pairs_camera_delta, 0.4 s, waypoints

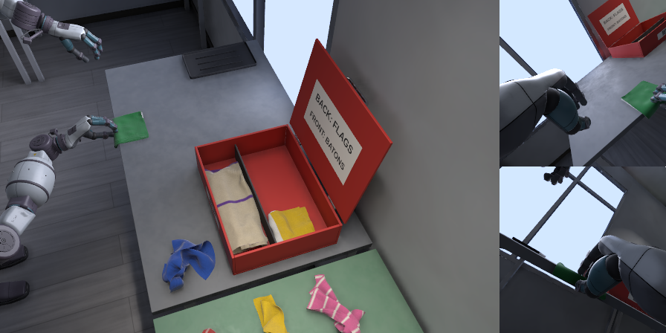R -543 -141 1711, 82 9 57, 47 -67 -58, 15, tips 22 40 153, 30 75 154, 6 75 154. L -618 -427 1690, 34 56 75, -94 26 23, 29, tips 21 -33 153, 30 -83 155, 6 -83 154. Base. Camera 1254, 0 -63 -78

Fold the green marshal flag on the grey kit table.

R: position x=+0 y=-1 z=+0 rotation rx=+0.0 ry=+0.0 rz=+0.0 grip=-13 thumb thumb_x=+1 thumb_y=+9 thumb_z=-2 index index_x=+0 index_y=-7 index_z=-2 middle middle_x=+0 middle_y=-3 middle_z=-1 | L: position x=+0 y=+0 z=+0 thumb thumb_x=+0 thumb_y=+0 thumb_z=+0 index index_x=+0 index_y=+1 index_z=+0 middle middle_x=+0 middle_y=+1 middle_z=+0 | base forward=+0 left=+0 turn_left=+0.0
